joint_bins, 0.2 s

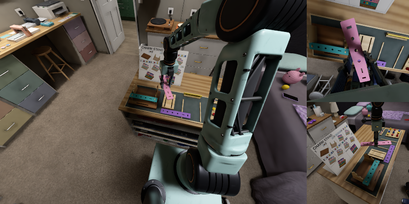R joints -8 30 18 100 -12 51 5, 493 182 206, 0 0 -100, 43 -90 0, 41. Torso joints 406. Base. Camera -11 152 731, 54 13 -83, 23 -97 0

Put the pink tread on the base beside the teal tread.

126 141 149 113 110 138 92 58 128 128 128 128
